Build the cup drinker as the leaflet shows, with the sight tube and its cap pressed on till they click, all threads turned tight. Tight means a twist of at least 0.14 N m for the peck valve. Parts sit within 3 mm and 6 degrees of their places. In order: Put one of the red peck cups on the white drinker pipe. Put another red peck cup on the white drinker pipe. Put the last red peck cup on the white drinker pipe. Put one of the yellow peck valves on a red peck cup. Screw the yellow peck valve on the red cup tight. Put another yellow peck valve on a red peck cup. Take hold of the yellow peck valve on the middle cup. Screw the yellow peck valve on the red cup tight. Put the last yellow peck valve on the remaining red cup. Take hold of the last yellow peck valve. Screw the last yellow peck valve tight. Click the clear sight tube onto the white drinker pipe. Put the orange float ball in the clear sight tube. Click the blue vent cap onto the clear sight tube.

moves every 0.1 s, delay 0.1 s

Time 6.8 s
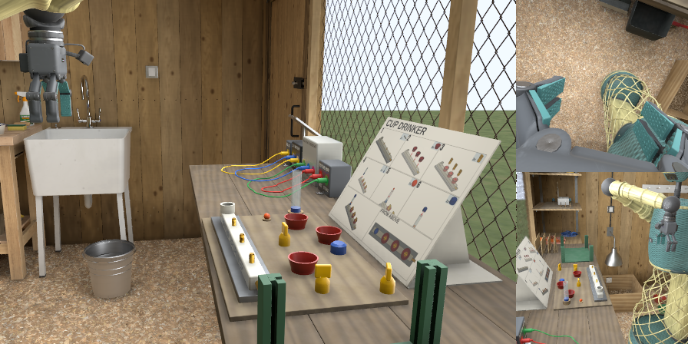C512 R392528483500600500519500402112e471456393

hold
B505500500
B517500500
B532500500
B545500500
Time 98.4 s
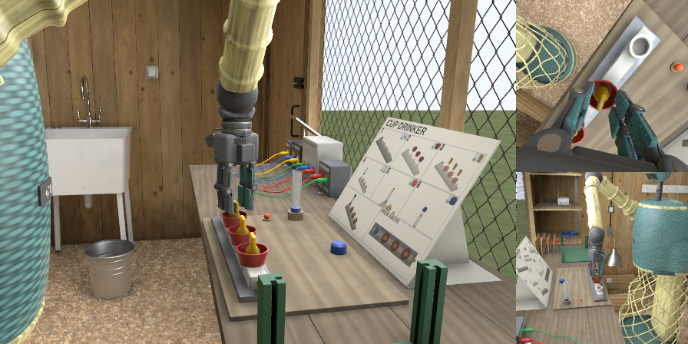C512 R486571485500600500579500561036e499442388

R500500500500444500500e523525489
R500500500500445500500
R499500500500445500500
R500501500500446500500
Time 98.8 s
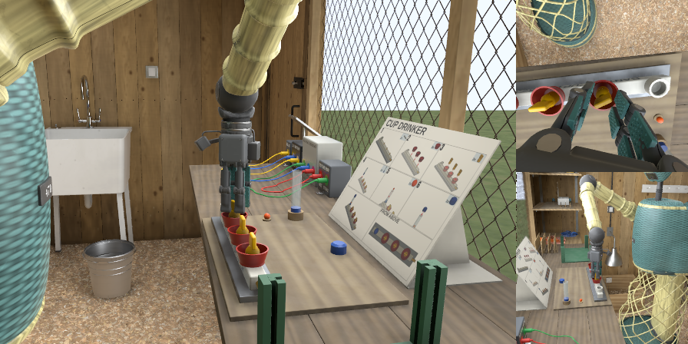C512 R486571485500600500509500600036e509453383

R500501500500447500500
R500500500500447500500
R500500500500447500500
R499500500501448500500
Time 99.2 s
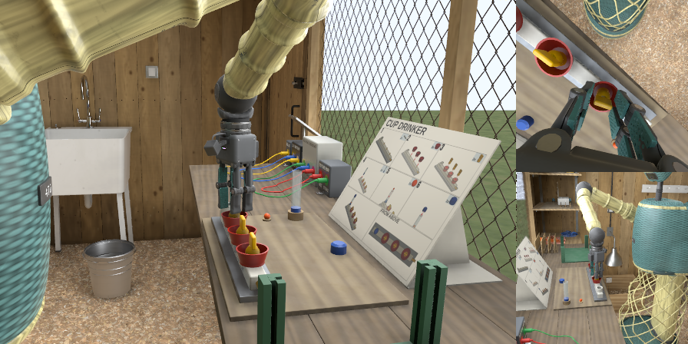C512 R486571485500600499434501575036e516464379

R499501500500447500500
R500500500500447500500
R500500500500448501500
R500500500500448500500
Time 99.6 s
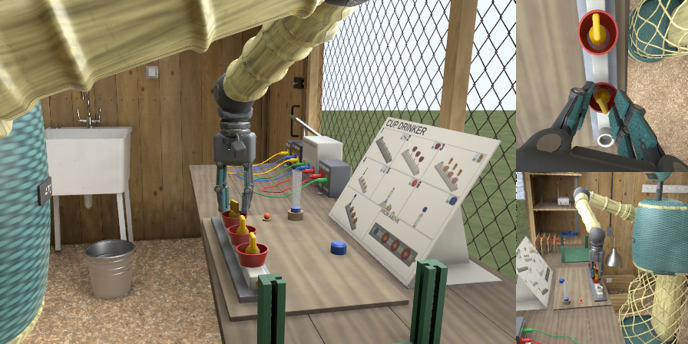C512 R486571485501600500400501505036e521473377

R500501500500447500500
R499500500500447500500
R499500500500448500500
R500500500500448500500
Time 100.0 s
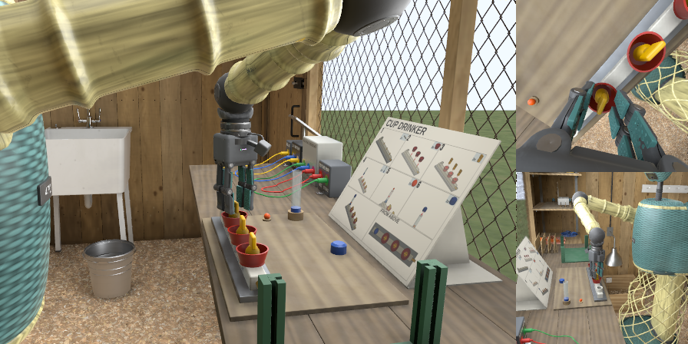C512 R486571485500600500426500432036e524480375

R500500500500448500500
R500500500500448500500
R500500500500449500500
R500500500500450500500
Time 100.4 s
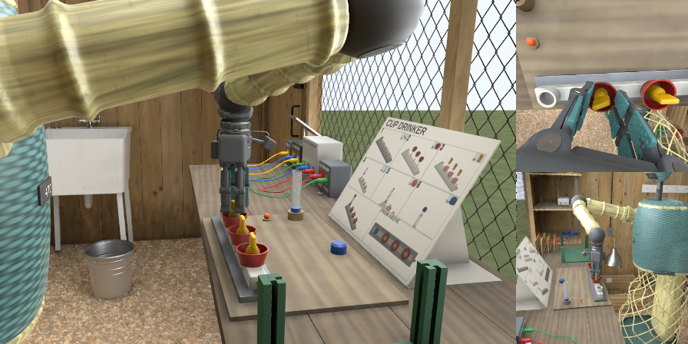C512 R486571485501600500497500400036e526486374

R500500500500450500500
R499500500500450500500
R499500500500450500500
R500500500500450500500
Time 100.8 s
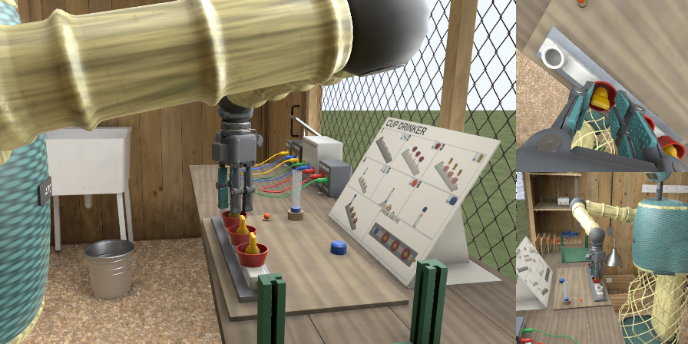C512 R486571485500600500566500425036e527490373

R500500500500450500500
R500500500500450500464e502513500
R500500501500456500500
R500500500500465500500
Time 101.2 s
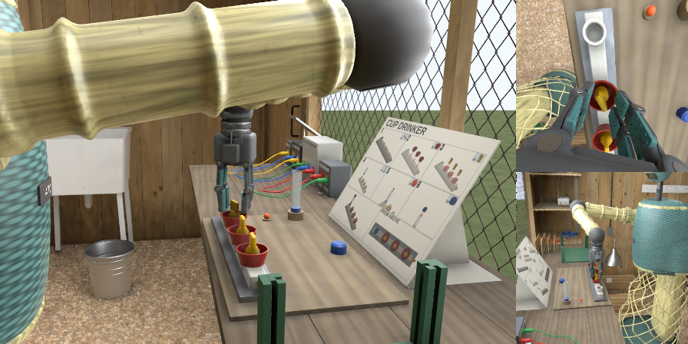C512 R486571484500600500600500491033e528495373

R500500500500478500500
R501500499500491500500
R501500499500498500500
hold
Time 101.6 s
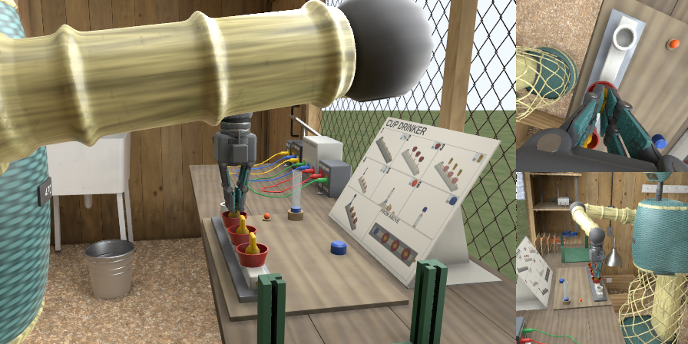C512 R486571485500600500596500527007e528497373

hold
R501500499500514500500
R501500499499534500500
R501500499499547500500
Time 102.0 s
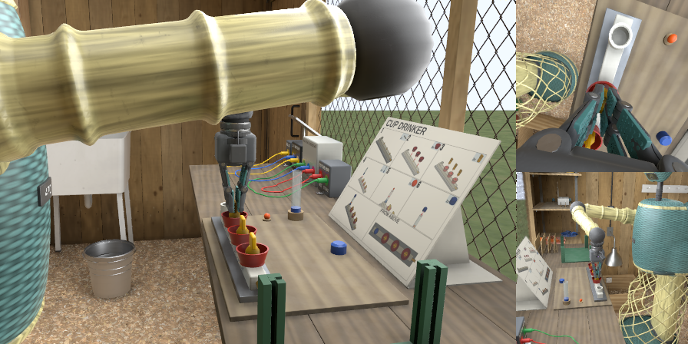C512 R486571485500600500599500512007e528497373

R501500499499551500500
R501500499499552500500e498492502
R501500499499552500500
R501500499499552500500
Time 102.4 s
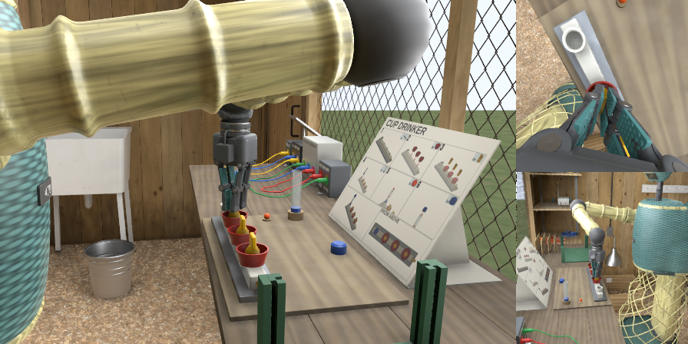C512 R486571485500600501581500442007e528493373

R501500499499551500500
R501500499499552500500
R501500499499552500500e497490502
R501500499499552500500
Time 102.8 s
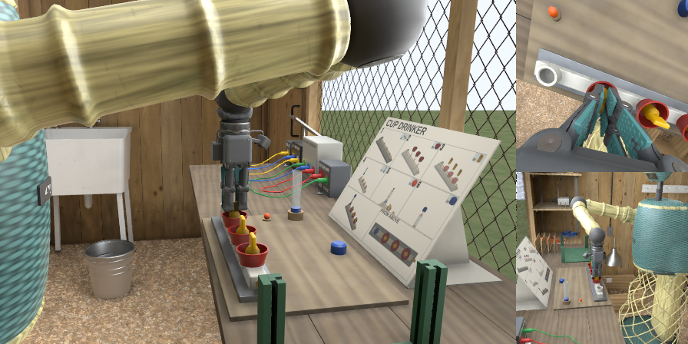C512 R486571485500600501518501402007e526488374

R501500499499552500500
R501500499499552500500
R501500499499552500500
R501500499499553500500
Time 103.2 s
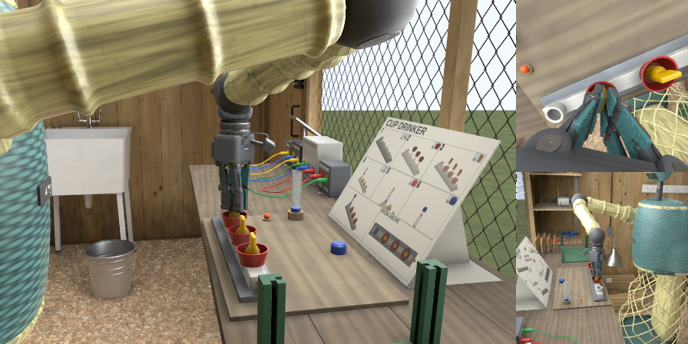C512 R486571485500600500445500417007e525483375

R501500499499554500500
R501500499499554500500
R501500499499554500500e494485502
R501500499499554499500
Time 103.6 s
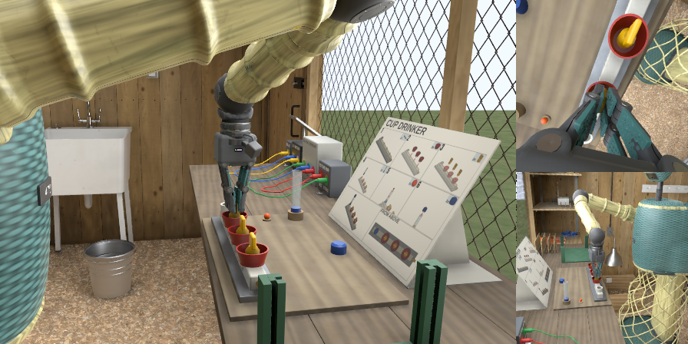C512 R486571485500600500402500481007e522476376

R501500498499554499500
R501500498499554500500
R501500499499554500500
R501500499499554500500
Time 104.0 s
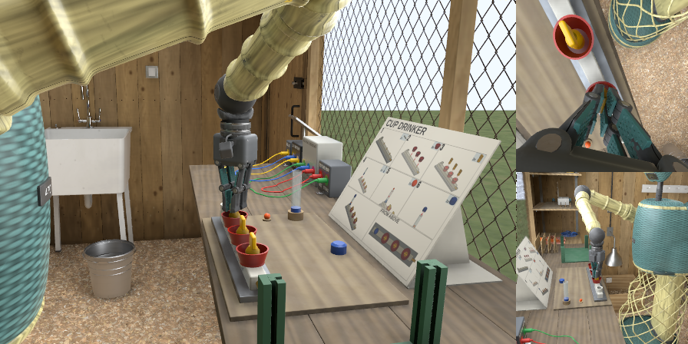C512 R486571485500600500418500557007e519468378

R501500499499555500500
R501499499499554500500
R501499499499555500500
R501499499499556500500
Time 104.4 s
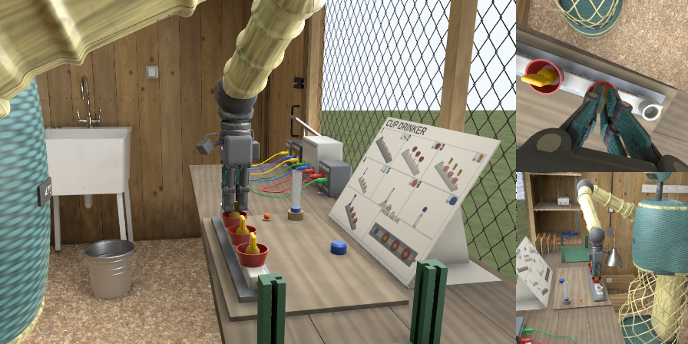C512 R486572485500600501484499599007e513459381

R501499499499556500500
R501499499499557500500
R501499499499558500500
R501499500499558500529
